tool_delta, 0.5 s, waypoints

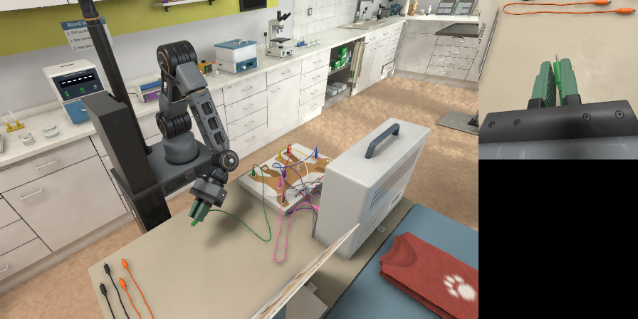R -173 553 496, -47 53 -71, -83 1 56, 11. Base. Camera 699, -5 58 81, 100 8 0

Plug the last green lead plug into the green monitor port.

R443407348541499474490 B500500500
